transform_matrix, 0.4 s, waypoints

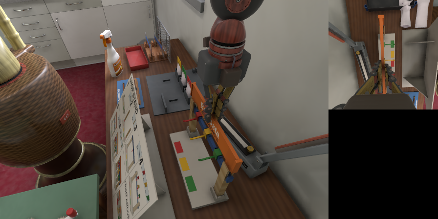R 748 -70 898, -1 -1 -100, -93 -38 1, 7. Base. Camera 694 -404 1253, -15 69 -71, 99 16 -5
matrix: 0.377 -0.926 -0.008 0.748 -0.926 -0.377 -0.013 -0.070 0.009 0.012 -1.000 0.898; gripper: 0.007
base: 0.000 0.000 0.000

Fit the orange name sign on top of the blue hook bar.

matrix: 0.377 -0.926 -0.006 0.749 -0.926 -0.377 -0.012 -0.070 0.009 0.010 -1.000 0.879; gripper: 0.000
